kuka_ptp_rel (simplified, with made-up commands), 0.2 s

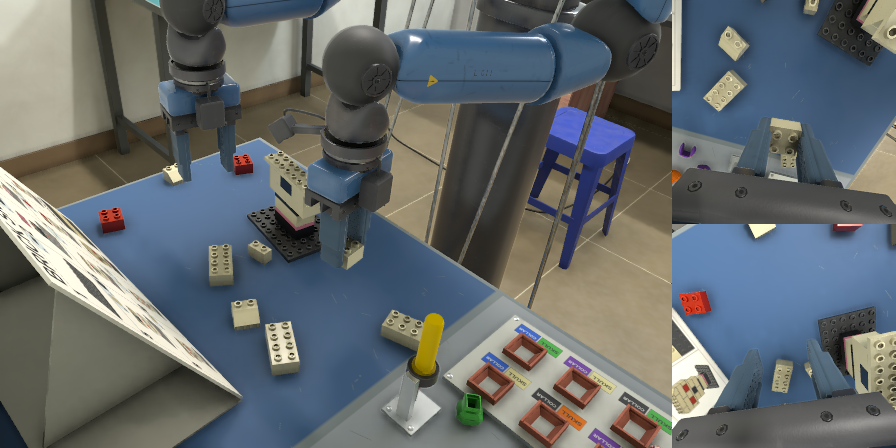R joints -10 -3 99 0 -96 -67, 413 -157 112, 0 0 -100, -97 23 0, 52. L joints -21 -4 100 0 -95 118, 388 97 111, 0 0 -100, -99 -12 0, 31. Torso joints 820. Base. Camera 785 457 539, -58 -55 -59, -72 69 7

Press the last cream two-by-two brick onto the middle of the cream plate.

R: PTP_REL {A1 5.53, A2 4.93, A3 -7.92, A4 0.54, A5 2.76, A6 -4.15}
L: PTP_REL {A1 -6.93, A2 0.39, A3 2.25, A4 0.16, A5 -2.70, A6 3.95}
L: GRIP(0.2)
